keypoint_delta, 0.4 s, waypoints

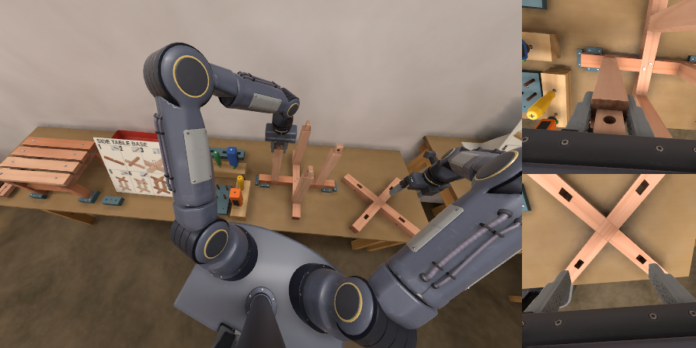R 584 641 289, 0 100 0, 100 0 -9, 100. L 72 567 454, 0 100 0, 100 0 -9, 38. Base. Camera 856, 0 86 51, 100 0 0

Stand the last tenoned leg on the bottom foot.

R500500500 L500506500462500503537500496 B500500500
